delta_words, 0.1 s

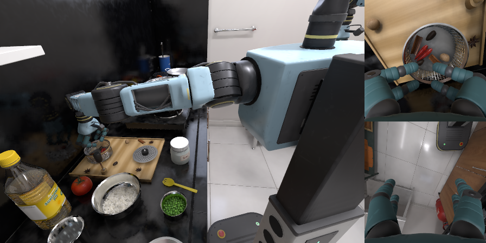R 649 198 791, 0 100 0, -98 0 -22, 112, tips 19 -66 131, 19 66 131, -19 66 131, -19 -66 131. L -419 479 591, 0 100 0, -42 0 -91, 21, tips 19 19 109, 19 -18 109, -19 -19 109, -19 18 109. Base. Camera 535, -3 54 84, 100 5 0

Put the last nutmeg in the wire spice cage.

R right 0 tipaway 0 L right 3 up 16 near 1 tipaway 0 open 2t500503500i500497500m500497500r500503500 B500500500
